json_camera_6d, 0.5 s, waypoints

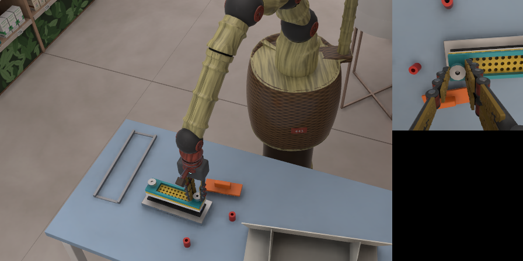R 3 217 1696, 8 68 73, -90 -26 35, 27. Base. Camera 1489, -8 -69 -72
{"arm": {"position": [0.003, 0.217, 1.696], "rotation": [-0.428, 0.685, -0.590, -0.900, -0.263, 0.348], "gripper": 0.027}, "base": [0.000, 0.000, 0.000]}

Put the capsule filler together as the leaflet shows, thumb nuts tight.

{"arm": {"position": [0.004, 0.217, 1.696], "rotation": [-0.441, 0.682, -0.584, -0.894, -0.272, 0.357], "gripper": 0.042}, "base": [0.000, 0.000, 0.000]}
